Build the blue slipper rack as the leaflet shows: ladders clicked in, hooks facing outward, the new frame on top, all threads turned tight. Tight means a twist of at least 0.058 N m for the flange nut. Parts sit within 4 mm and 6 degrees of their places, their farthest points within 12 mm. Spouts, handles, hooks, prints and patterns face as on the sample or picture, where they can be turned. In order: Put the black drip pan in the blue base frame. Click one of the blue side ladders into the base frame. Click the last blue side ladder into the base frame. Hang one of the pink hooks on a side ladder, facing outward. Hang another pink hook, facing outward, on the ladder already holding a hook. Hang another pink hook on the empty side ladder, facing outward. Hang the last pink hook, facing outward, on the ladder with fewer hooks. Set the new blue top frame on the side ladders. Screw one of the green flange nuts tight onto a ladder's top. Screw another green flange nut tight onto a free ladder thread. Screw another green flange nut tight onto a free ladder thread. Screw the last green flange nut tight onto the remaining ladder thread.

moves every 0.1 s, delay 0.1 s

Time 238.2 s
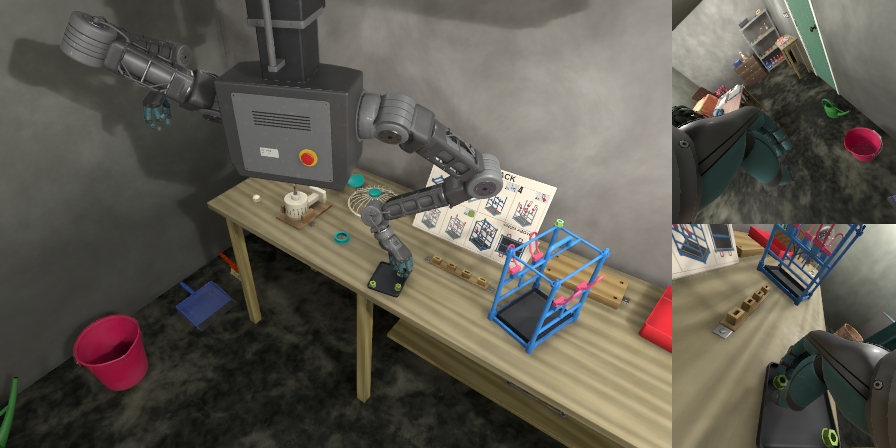C539 R542760512500600500571500430024t515527624i524566625m506566625r490540566e594668509 L351653578500600500558501582027t515474624i524432626m506433625r490460566e349571519

hold
Rt500505500i500495500m500495500
Rt500504500i500496500m500496500
Rt501502499i500498499m500499499
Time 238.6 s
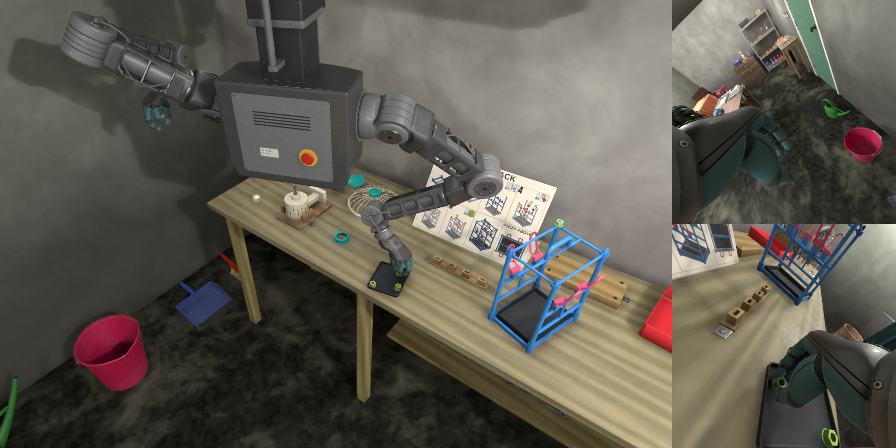C539 R542760512500600500571500430014t515532624i524561626m506561626r490540566e594668509 L351653578500600500558501582027t515474624i524432626m506433625r490460566e349571519

Rt501506498i499497499m500497498r500500498
Rt501511497i499496499m500496498r500500497
Ri499496499r500500497
Ri499494498m500495498r500500497
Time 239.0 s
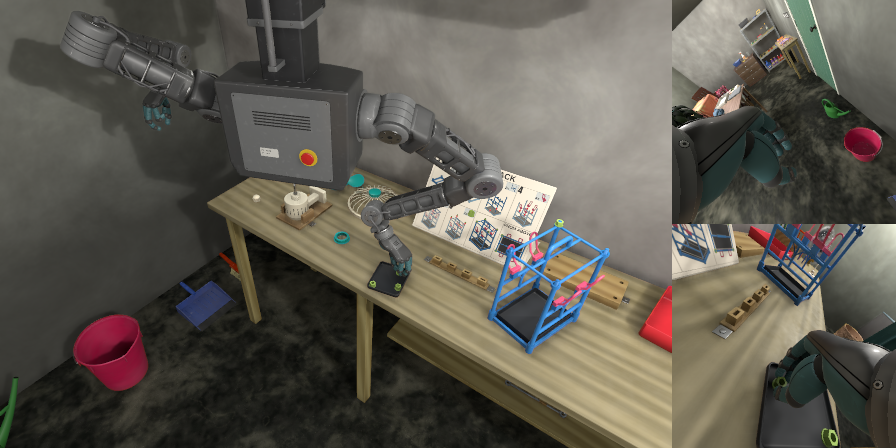C539 R542760512500600500571500430011t515534624i524560626m506561625r490540564e594668509 L351653578500600500558501582027t515474624i524432626m506433625r490460566e349571519

Ri499493498m500494498r500500497
Rr500500497
Rt501510497i499494498r500500497
hold
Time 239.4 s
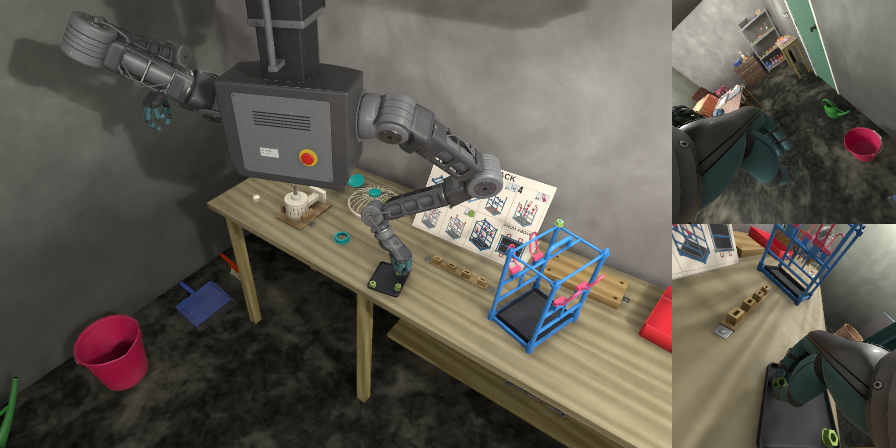C539 R542760512500600500571500430011t515534624i524559625m507560625r490540560e594668509 L351653578500600500558501582027t515474624i524432626m506433625r490460566e349571519

R500497500r500501497
R500492500
R504485500
R510478499r500501499
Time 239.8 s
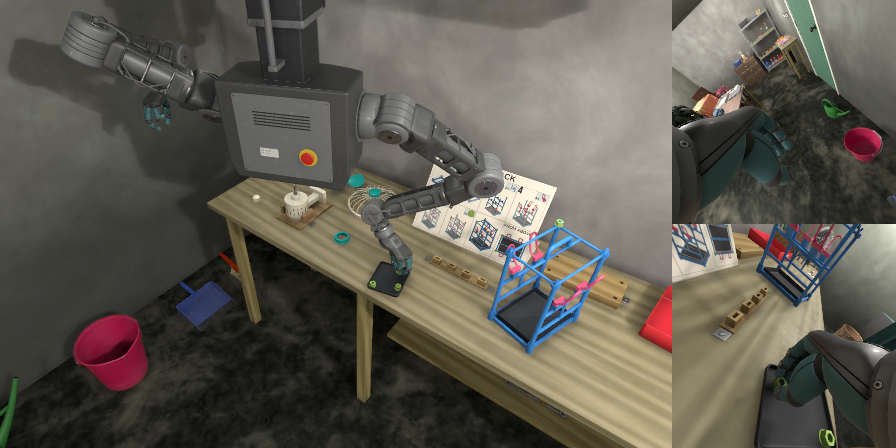C539 R542757512500600500571500430011t515534624i524559625m507560625r490541557e595666508 L351653578500600500558501582027t515474624i524432626m506433625r490460566e349571519

R522475496
R535475493
R544476492r500501499
R548477492
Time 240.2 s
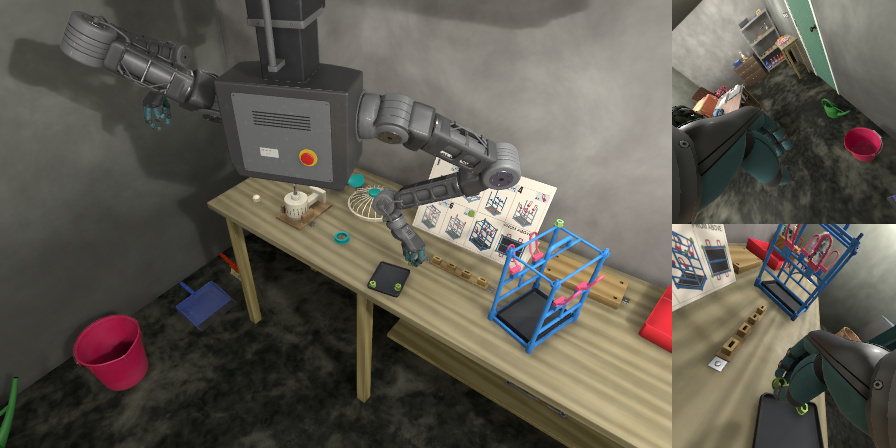C539 R556746510500600500571500430011t515534624i524559625m507560625r490542556e604651499 L351653578500600500558500582027t515474624i524432626m506433625r490460566e349571519

R548477492
R548476492500499500500
R547475492500498500500
R546473492500498500500
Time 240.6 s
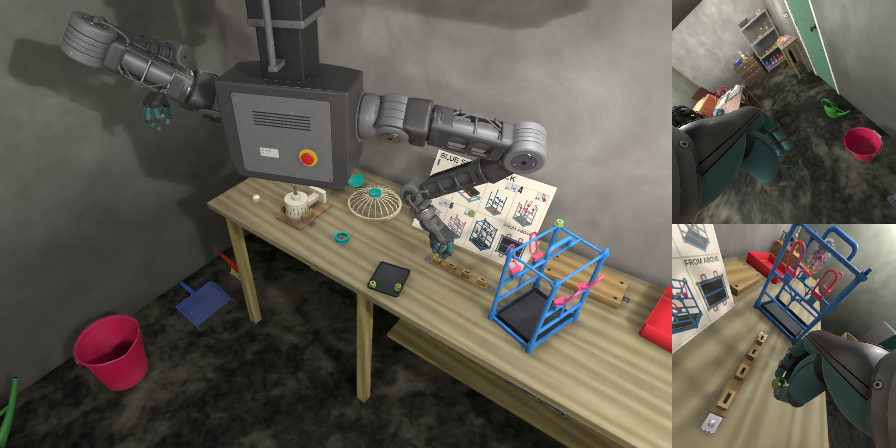C539 R577735508500600500572500431011t515534624i524559625m507560625r490543556e607628483 L351653578500600500558500582027t515474624i524432626m506433625r490460566e349571519

R545471492500498500500
R544469492500497499500
R543468492500497499500e479459466
R542467492500497500500e475462467
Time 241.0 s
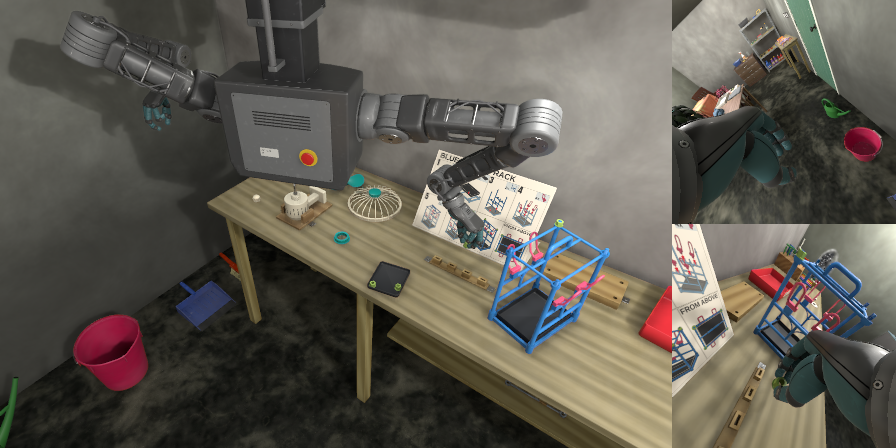C539 R596722505500600500575500434011t515534624i524559625m507560625r490543556e601608467 L351653578500600500558500582027t515474624i524432626m506433625r490460566e349571519

R541466491500497500500e474464473
R541466490500496499500e473467476
R540465489500496499500e472471479
R539465488500497500500e473474482
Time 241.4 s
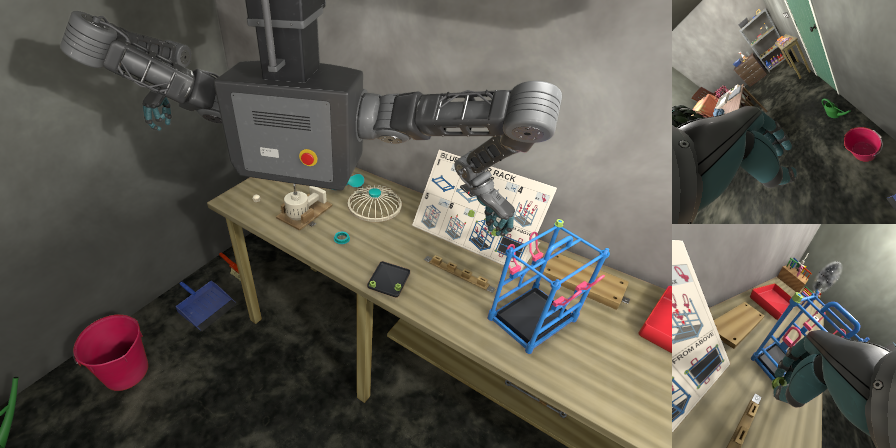C539 R614707502500600500578500438011t515534624i524559625m507560625r490543556e589594456 L351654578500600500558500582027t515474624i524432626m506433625r490460566e349571519

R540465487500497500500e474477485
R540466485500496500500e475479488
R539467482500496500500e477482490
R538468479500496500500e480485492
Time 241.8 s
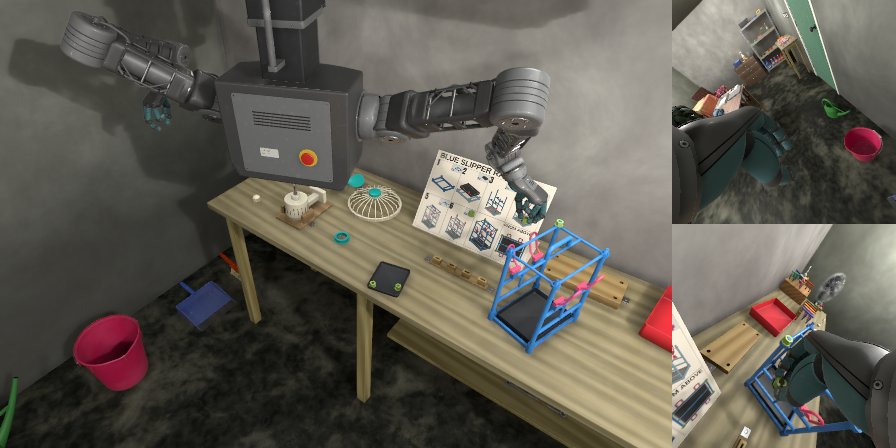C539 R632692496500600500581500442011t515534624i524559625m507560625r490543556e579584450 L351653578500600500558501582027t515474624i524432626m506433625r490460566e349571519

R538471475500497499500e483488494
R538475471500497499500e486491495
R536480466500497500500e489494496
R535485462500497500500e492497497
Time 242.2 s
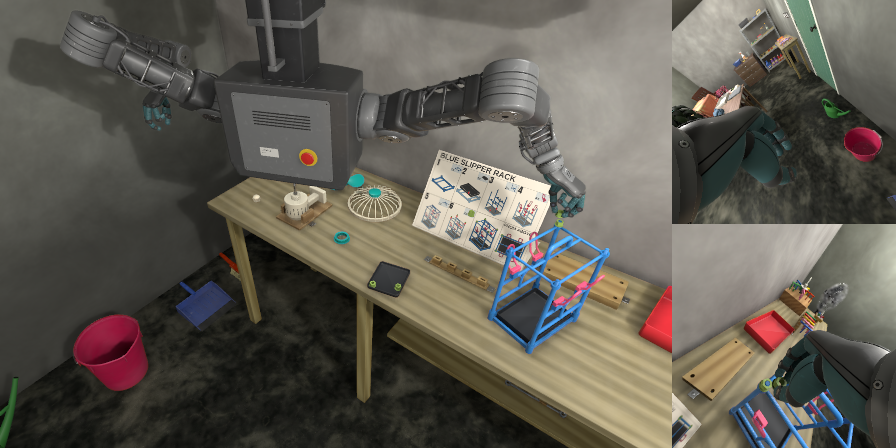C539 R648681484500600500584500446011t515534624i524559625m507560625r490543556e573580447 L351653578500600500558500582027t515474624i524432626m506433625r490460566e349570519

R533492458500497500500e496501497
R531498456500497499500e500504497
R526506459499497499500e504508497
R519513466499498500500e507511498
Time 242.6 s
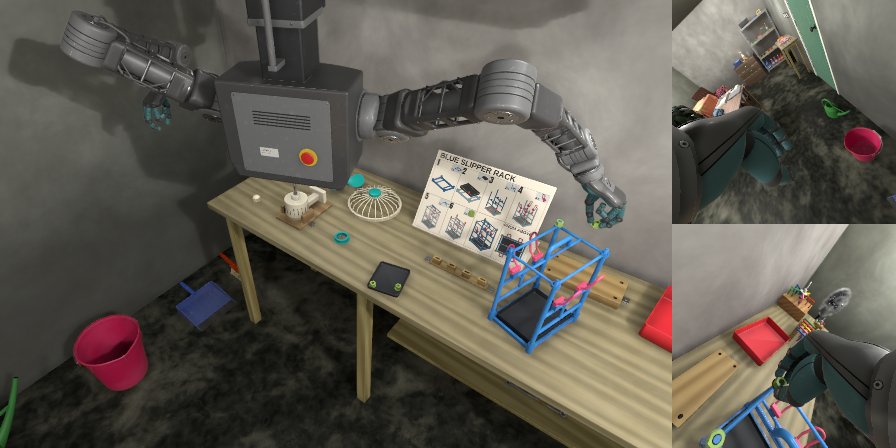C539 R663680467500600500586500450011t515534624i524559625m507560625r490543556e572582446 L351653578500600500558500582027t515474624i524432626m506433625r490460566e349570519

R512516476
R506515487500499500500
R502511495
R500506500
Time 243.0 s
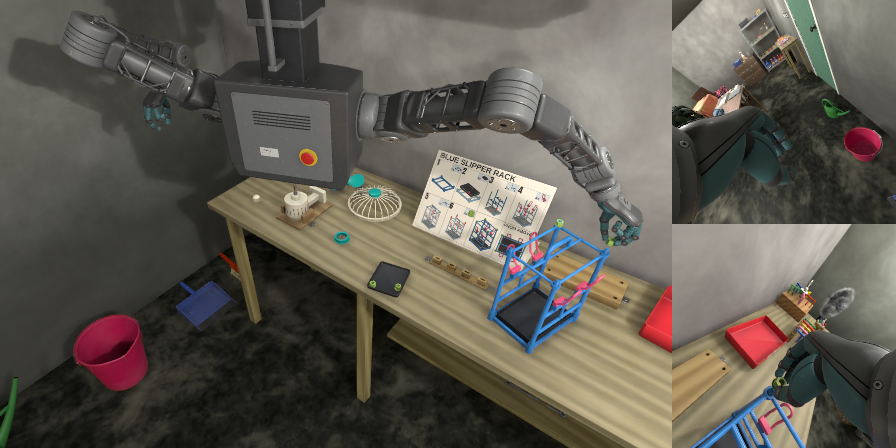C539 R666686460500600500587500451011t515534624i524559625m507560625r490543556e575585446 L351653578500600500558501582027t515474624i524432626m506433625r490460566e349570519

R500502500
R500501500
hold
hold
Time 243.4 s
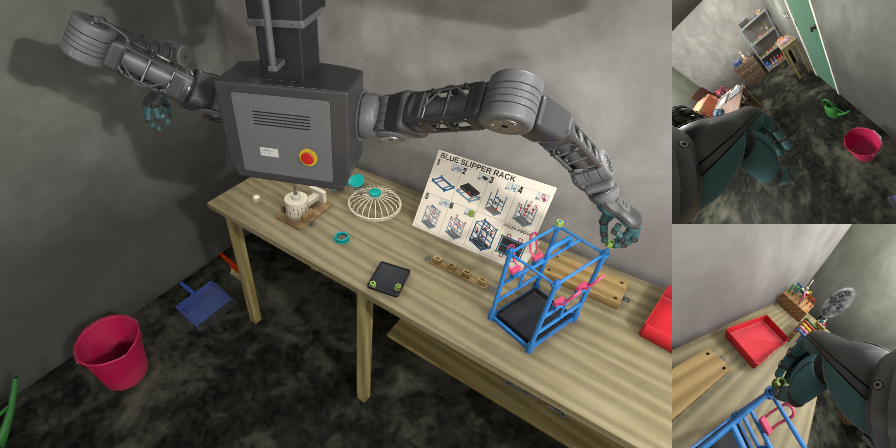C539 R666686460500600500587500451011t515534624i524559625m507560625r490543556e575585446 L351653578500600500558501582027t515474624i524432626m506433625r490460566e349570519

hold
R500500500t501511497m499496499
hold
hold
R499501500
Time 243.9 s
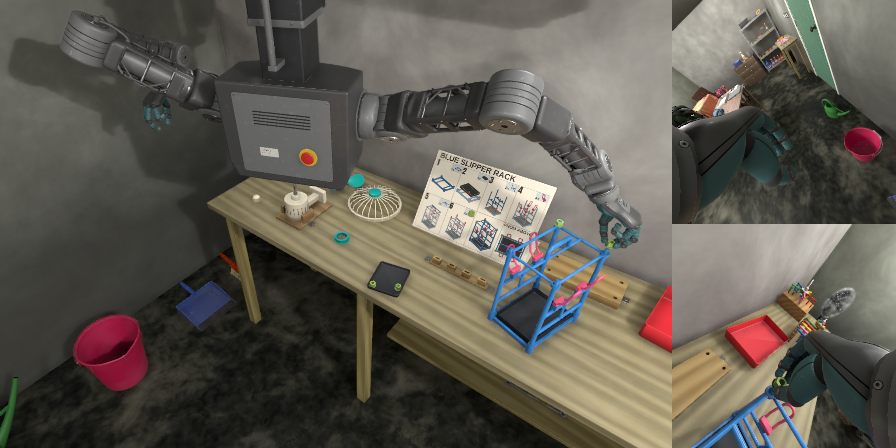C539 R666687460500600500587500451011t515534624i524560625m506560625r490543556e575585446 L351653578500600500558501582027t515474624i524432626m506433625r490460566e349570519

R497502500
R498502500
R499503500
R500503500500501500500
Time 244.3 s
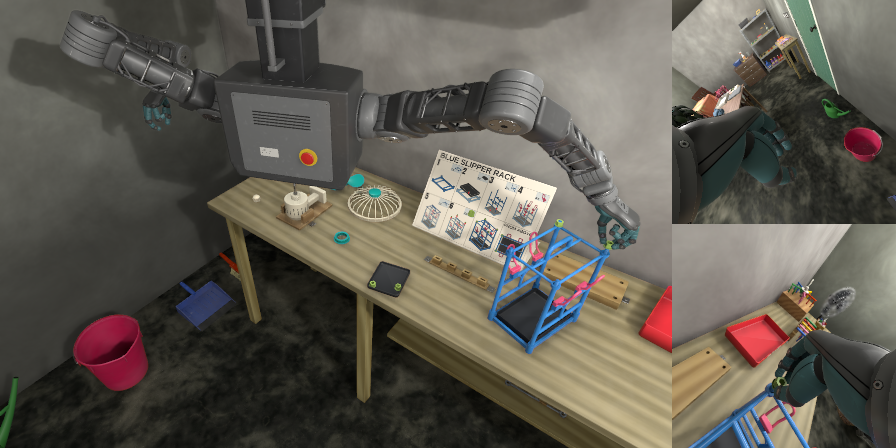C539 R666688460500600500587500451011t515534624i524560625m506560626r490543556e575586446 L351653578500600500558501582027t515474624i524432626m506433625r490460566e349570519

R500503500500503500500
R500503500500505500500
R500503500500508500500
R500503500500512500500
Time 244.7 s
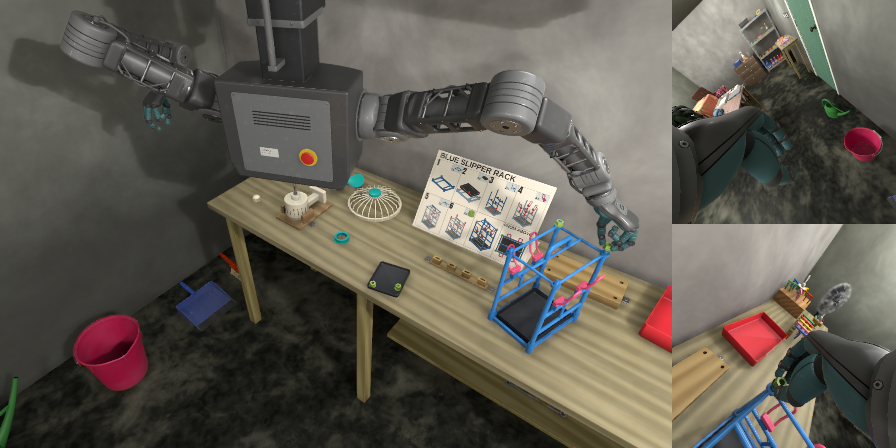C539 R666689460500600500583500444011t515534624i524560625m506560626r490543556e577586446 L351653578500600500558501582027t515474624i524432626m506433625r490460566e349570519

R501503500500515500500
R501502500500516500500e509507504
R500502501500515500500
R500501500499509500500
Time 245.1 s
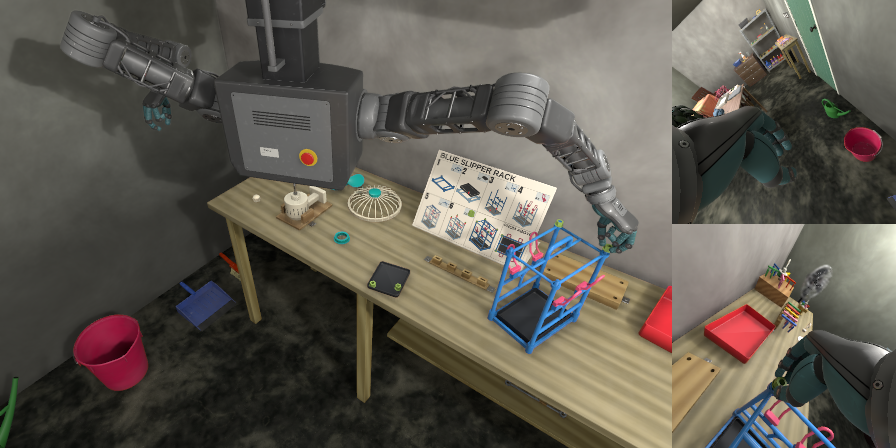C539 R666690460500600501568500427011t515534624i524560625m506560626r490543556e580589448 L351654578500600500558501582027t515474624i524432626m506433625r490460566e349571519

R500501500
hold
R500500500500500500500
hold
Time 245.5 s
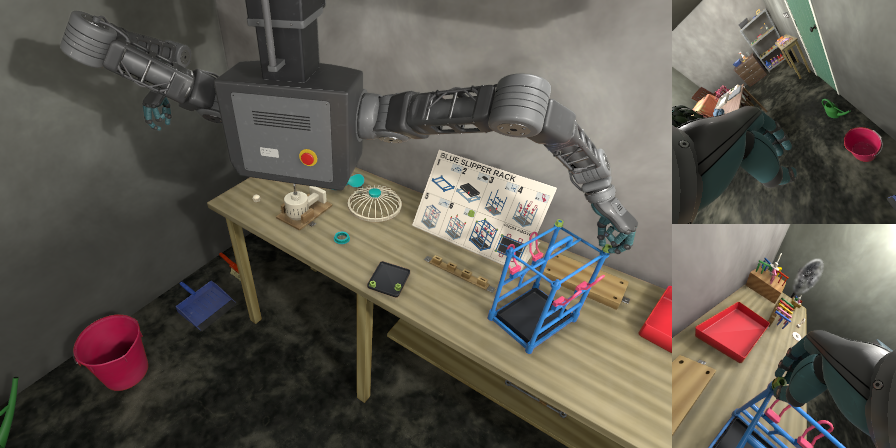C539 R666690460500600500566500425011t515534624i524560625m506560626r490543556e581589449 L351653578500600500558501582027t515474624i524432626m506433625r490460566e349571519

R500500500
R500502500500501500500
R500503500500503500500
R500503500500507500500
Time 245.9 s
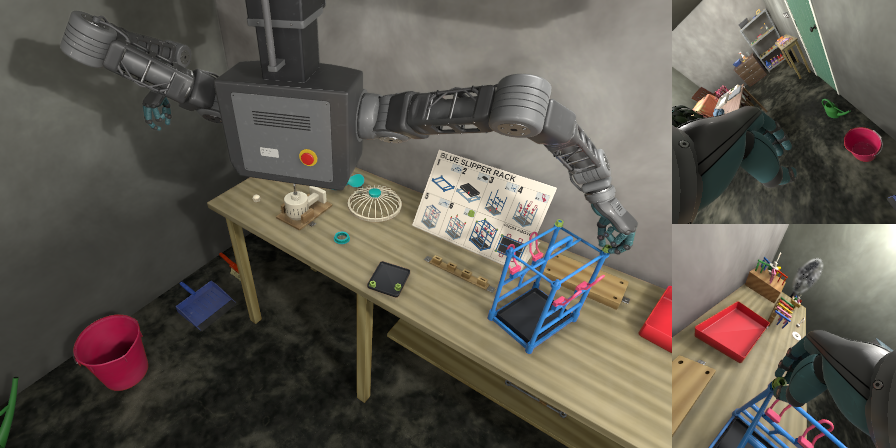C539 R666691460500600500565500424011t515534624i524560625m506560626r490543556e582589449 L351653578500600500558501582027t515474624i524432626m506433625r490460566e349571519

R500502500500514500500
R501501500500528500500
R501501500500541500500e521518513
R500501500500547500500
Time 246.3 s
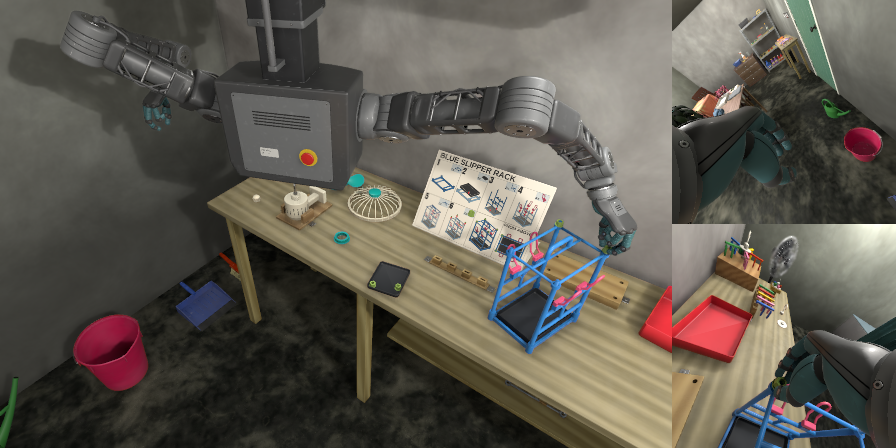C539 R666691460500600500530500405011t514534624i524559625m506560625r490543556e588594453 L351654578500600500558501582027t515474624i524432626m506433625r490460566e349571519

R500501500500548500500
R500501500499549500500
R500501500499548500500e522528520
R500501499500548500500
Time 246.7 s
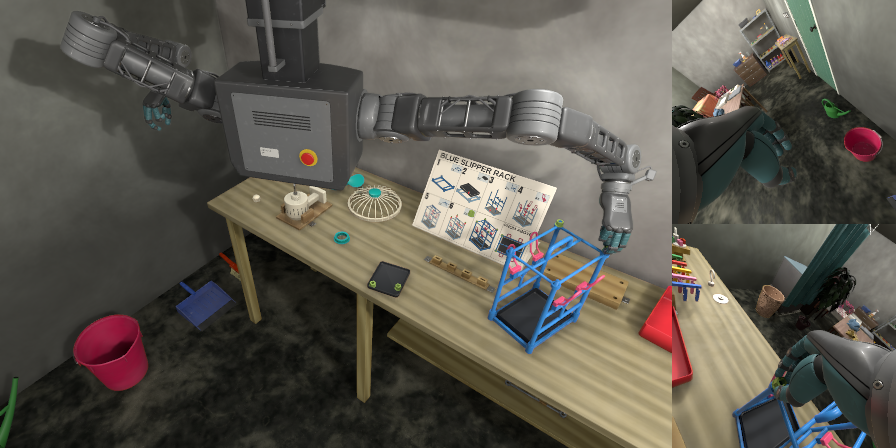C539 R666691460500600500459500409011t514534624i524559625m506560625r490543556e597604462 L351653579500600500558500582027t515474624i524432626m506433625r490460566e349571519

R500501499500548500500
R499501500500548500500
R499500500499546500500
R499500500499539500500
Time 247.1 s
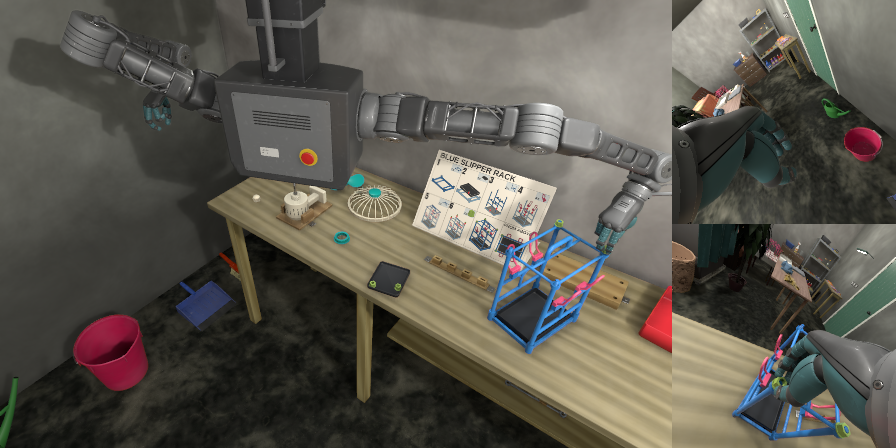C539 R666691459500600500409500458011t514534624i524559625m506560625r490543556e604616474 L351654578500600500558501582027t515474624i524432626m506433625r490460566e349570519

R500501499500531499500
R500500499500524499500
R500499500500513500500
R501500500500504500500
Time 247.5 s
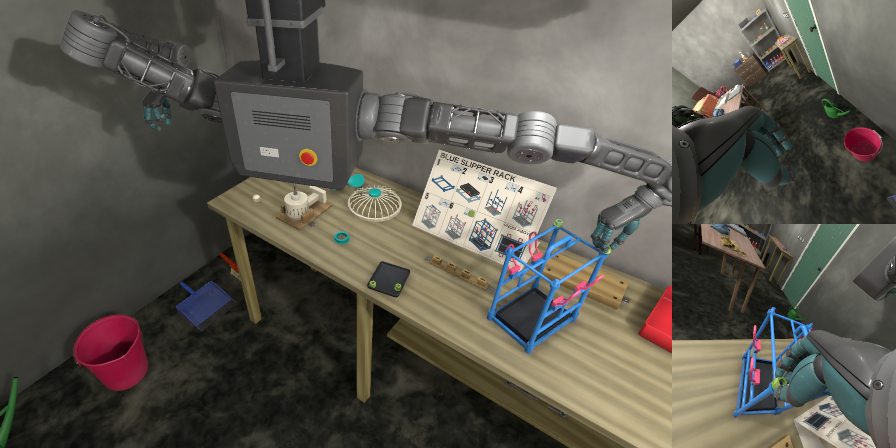C539 R666691460500600500400500493011t514534624i524559625m506560626r490543556e607625482 L351653578500600500558501582027t515474624i524432626m506433625r490460566e349570519

hold
Rt502510497i499495499m500494498
R500500499500499500500t502507498i499497499m500496498
R500500499500496500500t500502500i500499500m500499500
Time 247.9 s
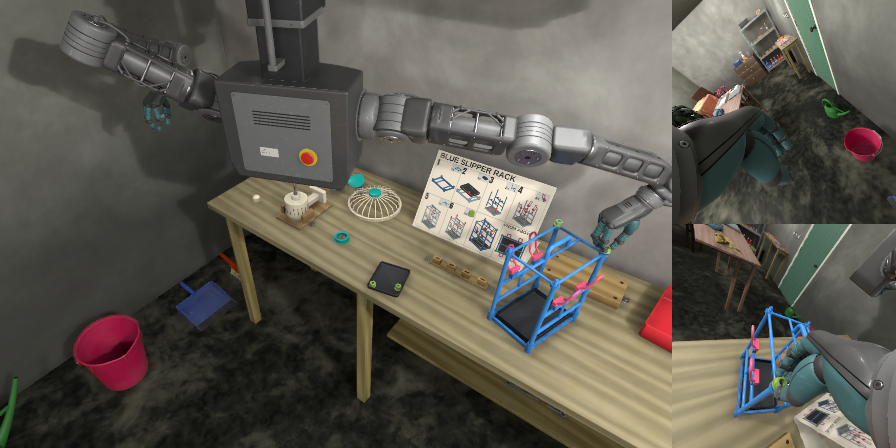C539 R666691459500600500400500493011t514534624i524560625m506560626r490543556e607626483 L351653578500600500558501582027t515474624i524432626m506433625r490460566e349570519

R499500500500490500500t500498500i500501500m500502500
R499500500500479500500t500497500i500504500m500504500
R500500500500466500500t500494500i500507500m500508500r500500501
R500500500500454500500t500492500i500507500m500507500r500499505e485471470
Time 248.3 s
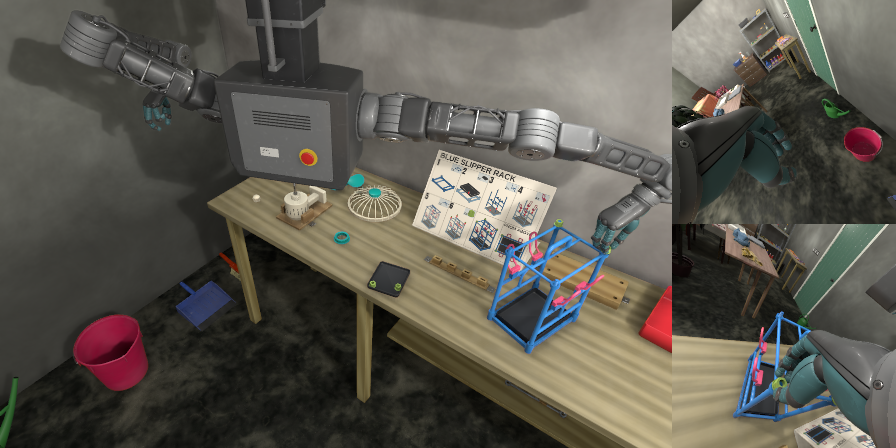C539 R666691459500600500407500463019t514530624i524564625m506564626r490543556e605617474 L351653578500600500558501582027t515474624i524432626m506433625r490460566e349570519

R500499500500448500500t501494500i500505500
R500499500500446501500t501498500r500499505
R500499501500445501500r500499505e478471474
R499500501501445500500r500499505
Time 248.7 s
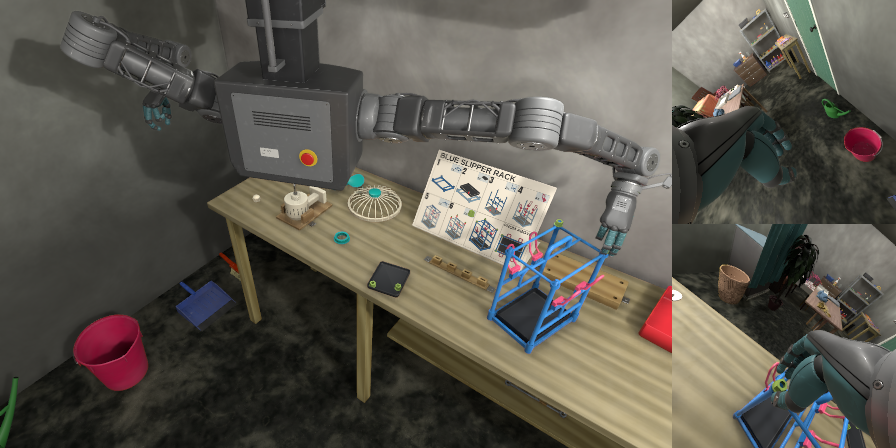C539 R666691459500600500463500407029t515525624i524569625m506569626r490541562e597604462 L351653579500600500558500582027t515474624i524432626m506433625r490460566e349571519

R498501501501446500500e473473475
R498501501500446501500
R499501501500446501500e471478479
R499500500500446500500
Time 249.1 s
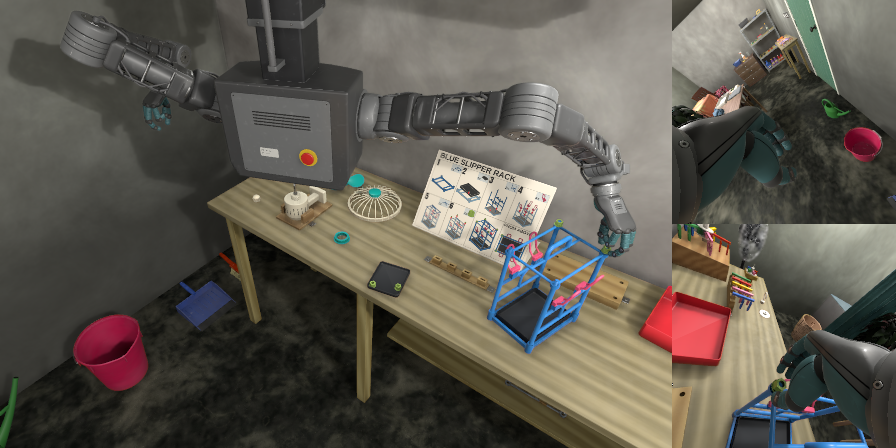C539 R666691459500600500543500410029t515525625i524569625m506569626r490541566e585593451 L351653579500600500558500582027t515474624i524432626m506433625r490460566e349571519

R499500500501446500500e469485480
R499501499501446500500
R499501499501449500500
R499500499500459500500e491489499
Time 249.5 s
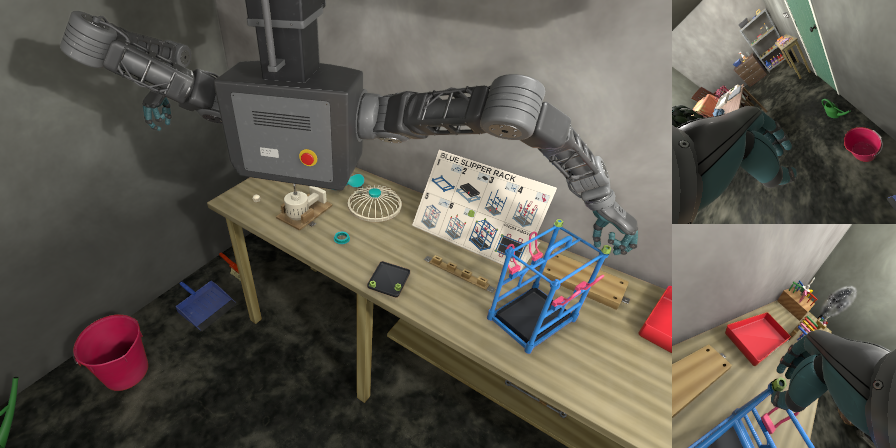C539 R665691459500600500595500468029t515525625i524569625m506569626r490541566e575586445 L351653578500600500558501582027t515474624i524432626m506433625r490460566e349571519

R501499499500472500500
R501500498501486500500
hold
hold
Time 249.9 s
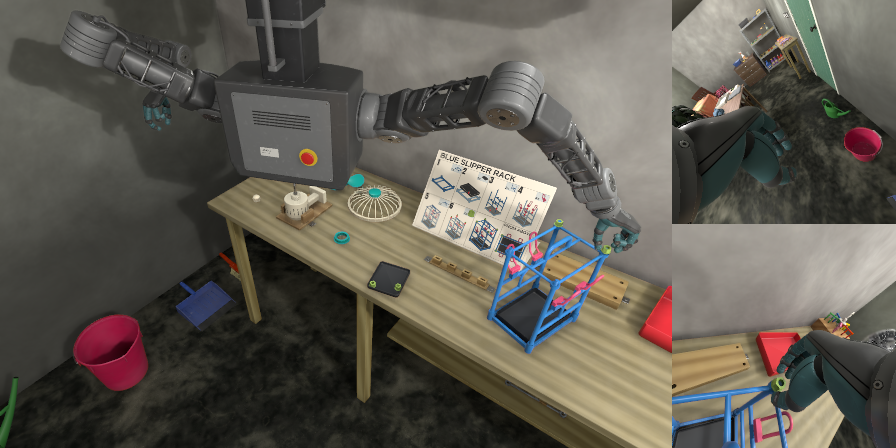C539 R665691459500600500600500494029t515525625i524569625m506569626r490541566e575583447 L351653578500600500558500582027t515474624i524432626m506433625r490460566e349570519

hold
R501500501t500506500i500495500m500494500
R501500501500501500500
R500501501500502500500t500505500i500494500m500494500
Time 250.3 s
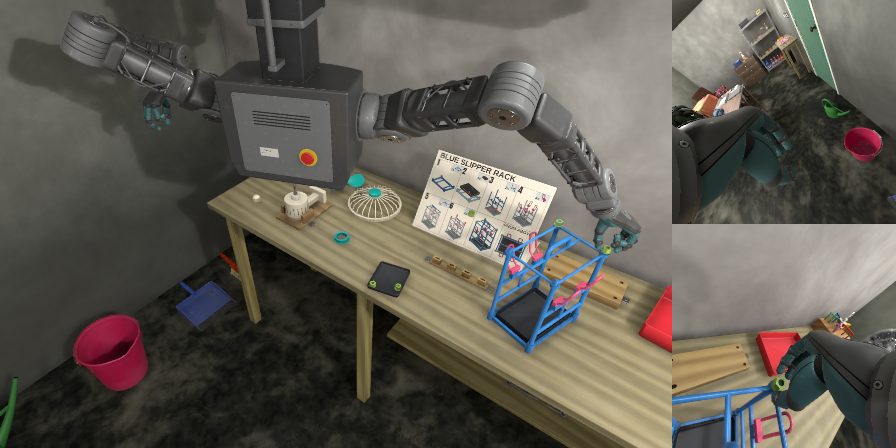C539 R666691459500600500600500493021t515529625i524565626m506565626r490541566e575583447 L351653578500600500558501582027t515474624i524432626m506433625r490460566e349570519

R500501501500503500500t500505500i500494500m500494500
R500500501500504500500t500505500i500495500
R500500501500505500500t500503499i499498499m500498499
R500500500500512500500t501507498i499498499m500496498r500500498
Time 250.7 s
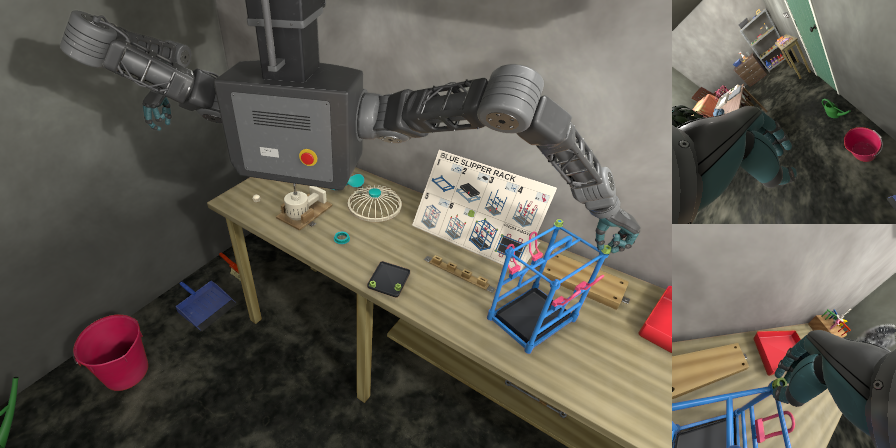C539 R666691460500600500599500487012t515533625i524559625m506561626r490541566e575584446 L351653578500600500558501582027t515474624i524432626m506433625r490460566e349570519

R500500500500521500500t501511496i499496498m500494496r500500497e497511492
R500500501500536500500t501510497m500494497
R501500501499548500500t500508498r500500497
R501499501499553499500t500506498i499497499m500494498r500500497
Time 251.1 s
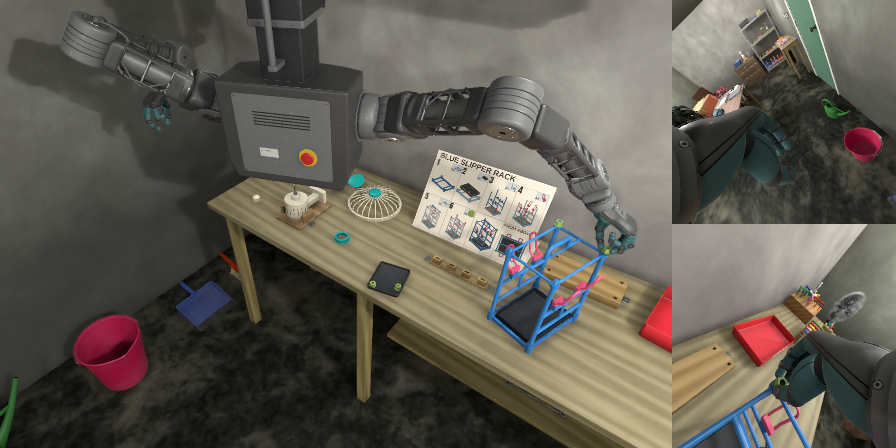C539 R665691460500600501581501441010t515534624i524559625m506561625r490541562e578589446 L351653578500600500558501582027t515474624i524432626m506433625r490460566e349571519

R501499500499554499500t500508498e529516517
R501499499500555500500t501509497i499496499m500493497r500500497
R501499500500555500500t501510497
R501499501500554500500m499493497r500501497e529525523
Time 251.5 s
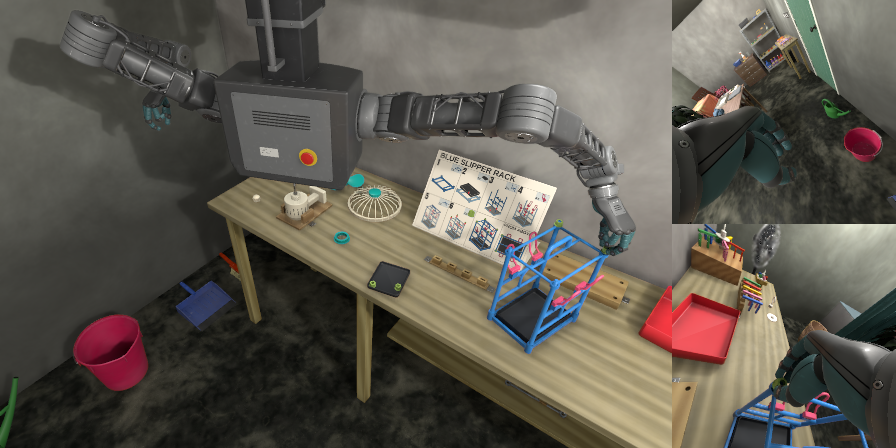C539 R666691460501600500512500401010t515534624i523558625m507560625r490541559e590597454 L351653578500600500558501582027t515474624i524432626m506433625r490460566e349570519

R501500500500554501500
R501500500500555501500
R500499500499554500500r500501499
R500499500499554500500
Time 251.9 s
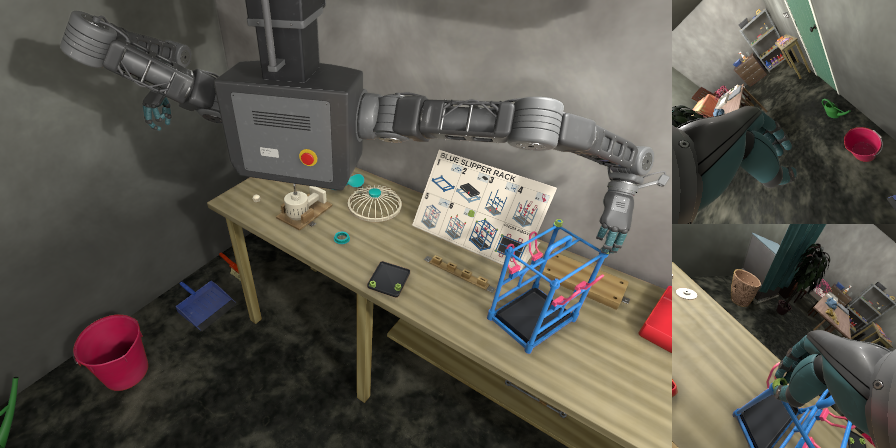C539 R666691460500600500436500423010t515534624i523558625m506560625r490542557e600609466 L351653579500600500558501582027t515474624i524432626m506433625r490460566e349571519

R500499499500552500500
R501500499500543499500
R500499499499534499500
R500499499499528500500
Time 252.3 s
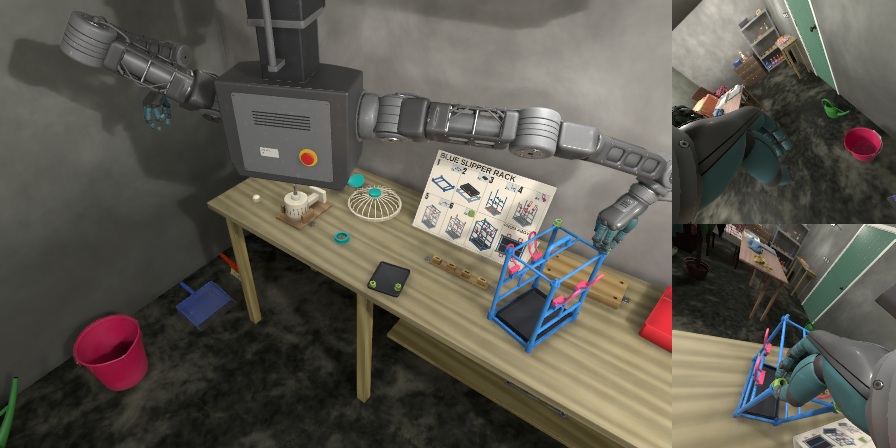C539 R666691460500600500402500479010t515534624i523558625m506560625r490543556e606620477 L351653578500600500558501582027t515474624i524432626m506433625r490460566e349571519

R501499499500516500500
hold
R501498499t501508498i500498500m500494498
Rt501507498m500495498
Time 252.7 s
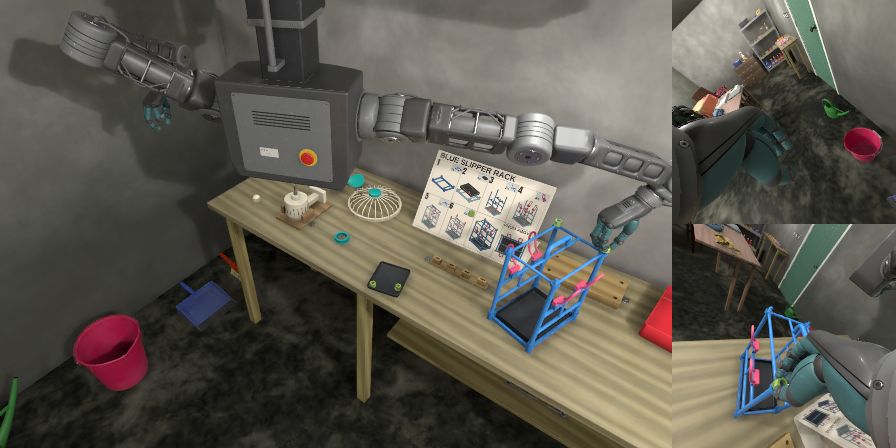C539 R666691460500600500400500493010t515534624i523559625m506560625r490543556e607625482 L351653578500600500558501582027t515474624i524432626m506433625r490460566e349571519

hold
hold
R500499499500498500500t500505498i500498499m500496498
R500500499500493500500t500502500i500499500m500499500
R500500500500481500500t500499500i500501500m500501500
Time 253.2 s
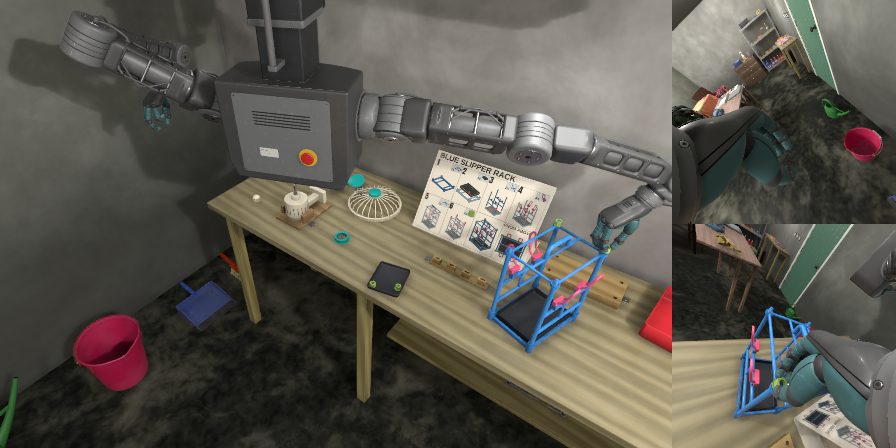C539 R666691459500600500400500490011t515533624i524559625m506560626r490543556e607623480 L351653579500600500558501582027t515474624i524432626m506433625r490460566e349571519

R500500500500468500500t500497500i500504500m500504500e489475472
R500499501501456500500t500496500i500506500m500506500
R500500502501449500500t499492500i500509500m500507500r500499504
R500500501500446500500t499494500r500499505e482472472
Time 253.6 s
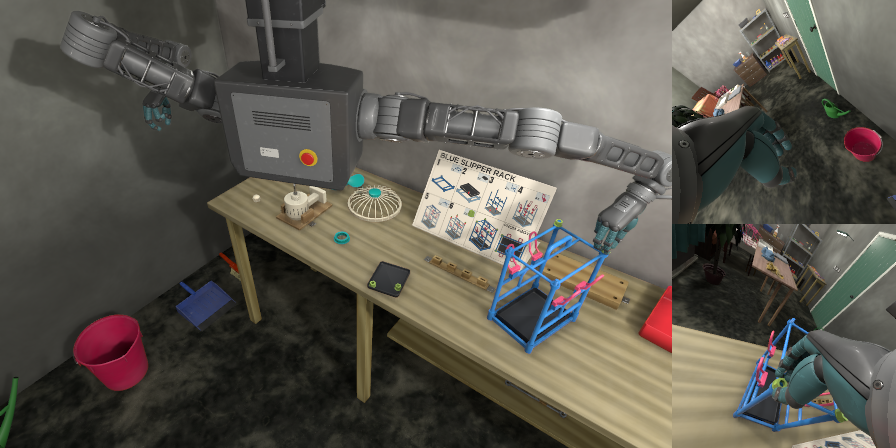C539 R666691460500600501419501441020t515529624i524564625m506565626r490543556e601611467 L351653578500600500558501582027t515474624i524432626m506433625r490460566e349571519

R500500501500445501500r500499505
R499500502500445501500r500499505e476473474
R499500502500446500500r500499505
R498501501500446500500e472475476
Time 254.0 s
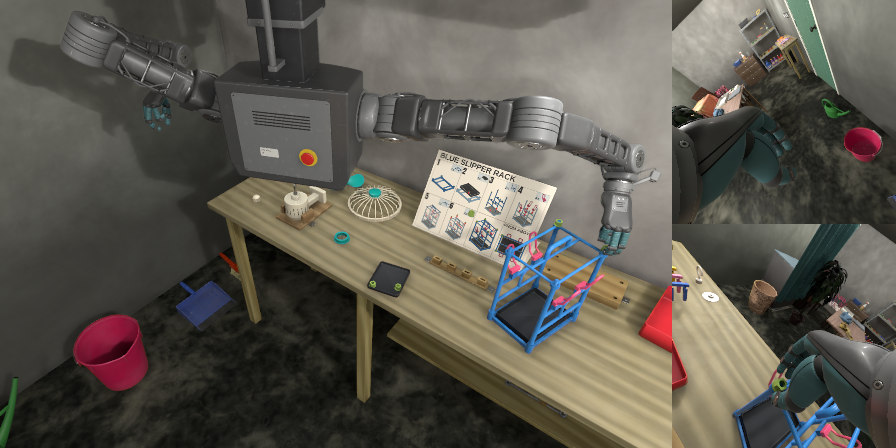C539 R666691460500600500488500401029t515525624i524569625m506569626r490541563e592600456 L351653578500600500558501582027t515474624i524432626m506433625r490460566e349570519

R498501500500446500500
R499501501501446500500e469481478
R499500500501445501500
R499501500500445501500e471488483
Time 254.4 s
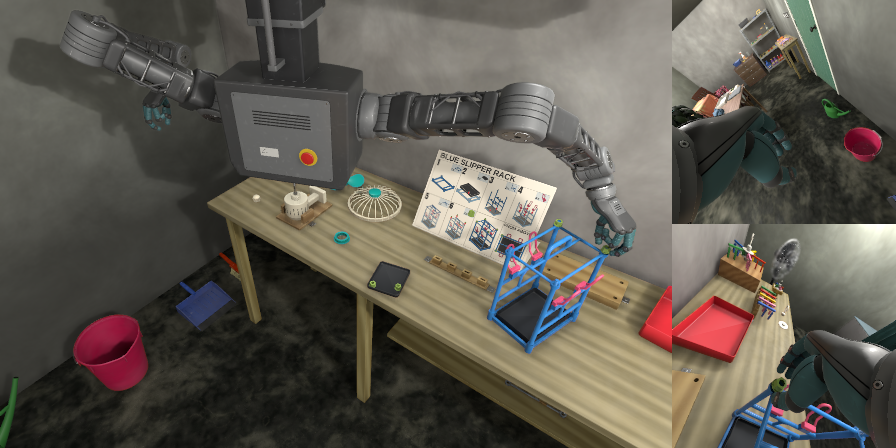C539 R666691460500600500565500424030t515524624i524569625m506569626r490540566e579591446 L351654578500600500558501582027t515474624i524432626m506433625r490460566e349570519

R499501499500448500500
R500500499501457500500
R500499499501469500500
R502499499501484499500e500494503
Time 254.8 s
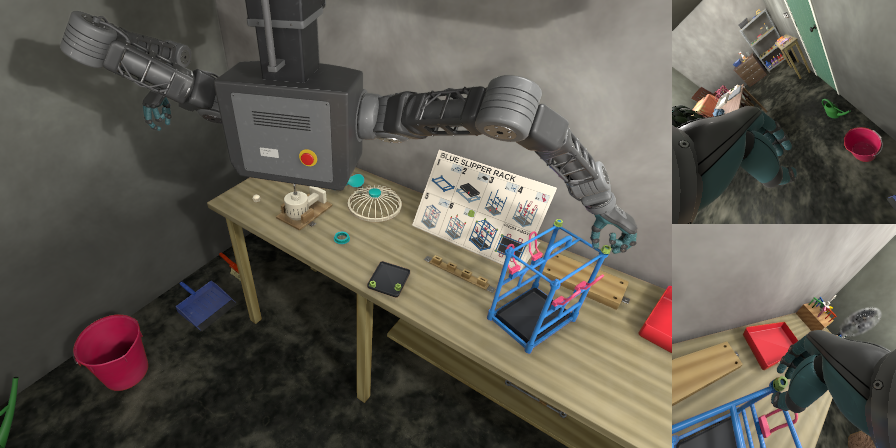C539 R665691460499600499599500485030t515524624i524569625m506569626r490540566e574585445 L351653578500600500558501582027t515474624i524432626m506433625r490460566e349571519

R501500499501495499500
hold
hold
R501500500t500506500i500494500m500494500
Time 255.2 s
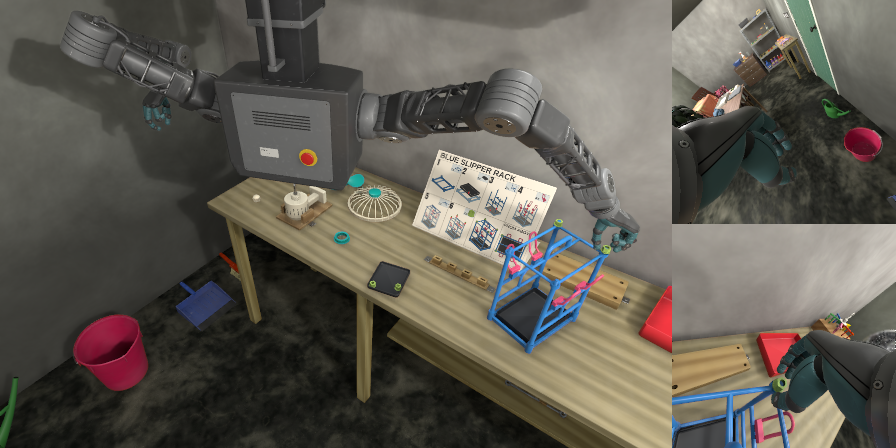C539 R665691460500600500600500494030t515524624i524569625m506569626r490540566e574585444 L351653578500600500558501582027t515474624i524432626m506433625r490460566e349571519

R501500500500501500500t500511500i500489500
R500501500500502500500t500505500i500495500m500494500
R500501500500503500500t500504500i500495500m500494500
R500500500500504500500t501502499m500498499
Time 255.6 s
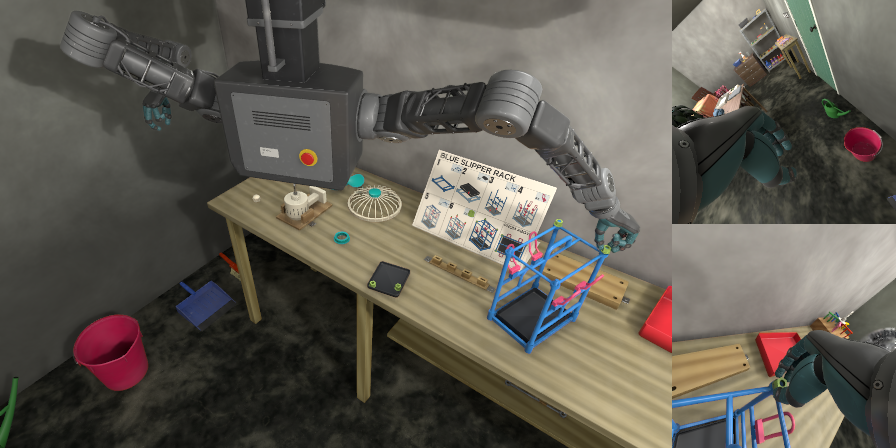C539 R666691460500600500600500491015t515532624i524561625m506562626r490540566e574586444 L351653578500600500558501582027t515474624i524432626m506433625r490460566e349571519

R500500501500505500500t501506498i499496499m500497498r500500499
R499500501500512501500r500500497
R500500501500521500500t500504499
R501500501500536500500t500504499m500496499r500500497
